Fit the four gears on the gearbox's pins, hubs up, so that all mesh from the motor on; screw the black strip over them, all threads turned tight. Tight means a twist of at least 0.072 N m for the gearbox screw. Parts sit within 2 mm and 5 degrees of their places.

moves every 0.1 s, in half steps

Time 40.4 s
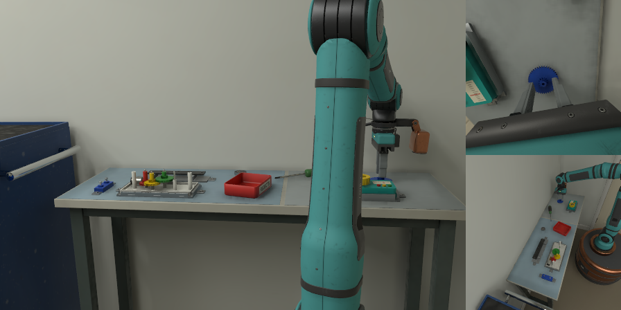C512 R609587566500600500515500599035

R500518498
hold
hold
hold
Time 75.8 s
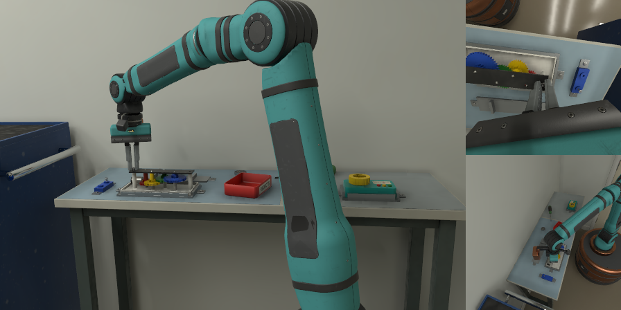C512 R426575558499600501400499491008

R505500495498644498500
R504500494498644498500
R505500495498644498500
R504498494497644499500
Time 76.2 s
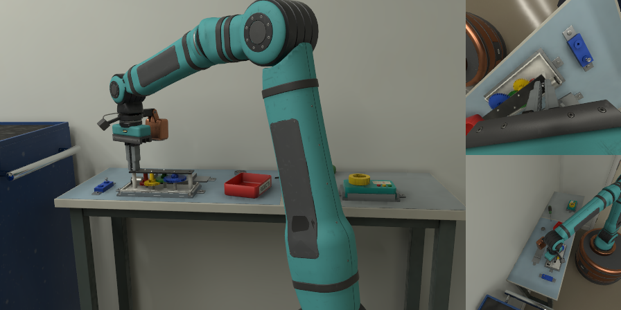C512 R426575558499600501423499564008

R504498495499644498500
R501498496499644499500
R501498496498644499500
R502498496498644499500
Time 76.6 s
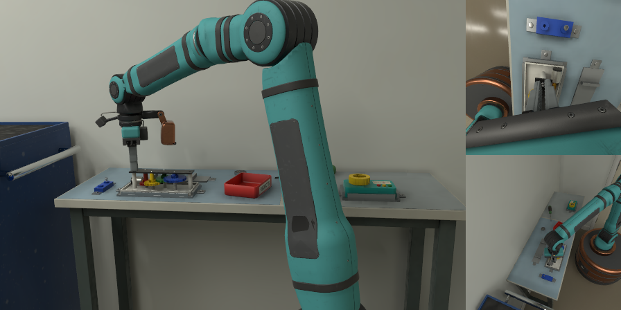C512 R427575557500600500491500600008

R501498496500644500500
R500498498500626500500
R502498498500586500500
hold
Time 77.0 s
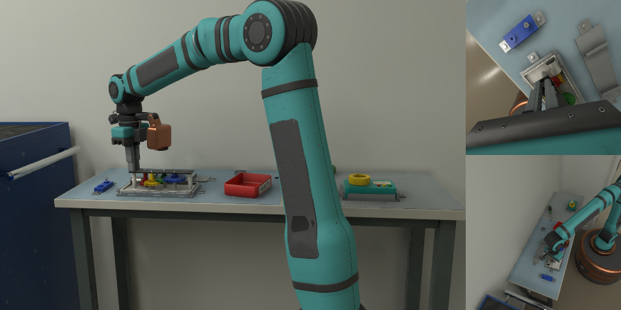C512 R426575557501600500552500585008

hold
hold
hold
R502498499500502500510
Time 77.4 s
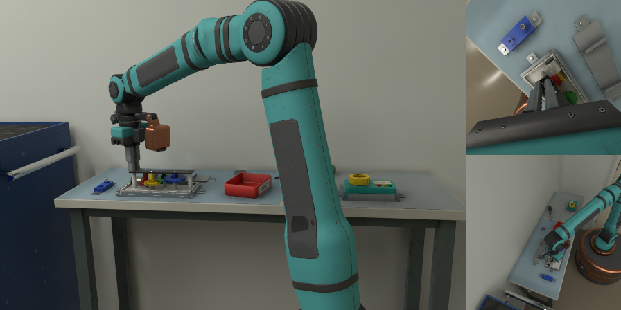C512 R426575557501600500555500583009

R502498499500500500507
R502496499500498500500
R501496497500464500500
R501496497500422500500
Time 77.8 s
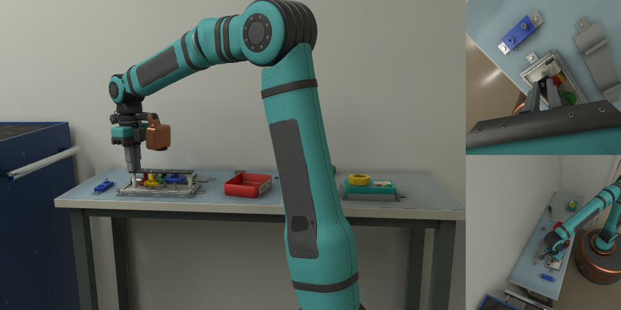C512 R427575557501600500548500588015

R501496497500384500500
R502498499500366500500
R501498498500360500500
R502498498500358500500
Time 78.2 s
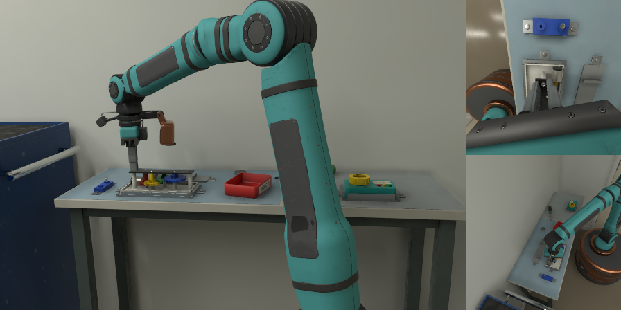C512 R426575557501600500479500598015

R502496498500356502500
R503496499499356502500
R501496498500356500500
R501496498500356500500
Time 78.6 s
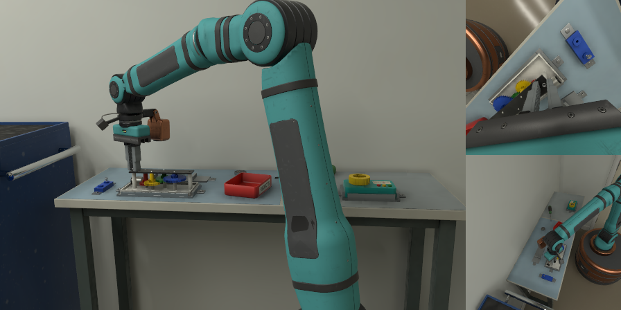C512 R427575557500600500416500554015

R500496497500358500500
R501498497500358500500
R501498498501358502500
R502498498500356502500
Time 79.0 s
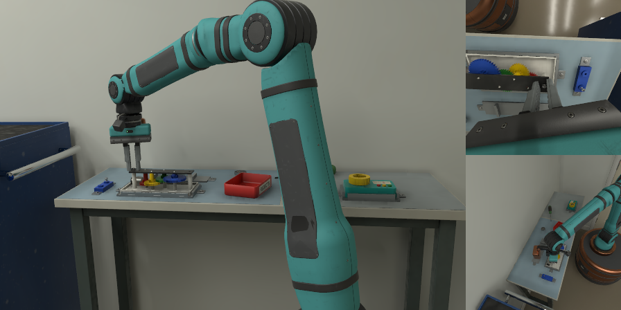C512 R426575557501600500402501480015

R502496498500356502500
R503496499500356500500
R503496499500356500500
R501496498500356500500
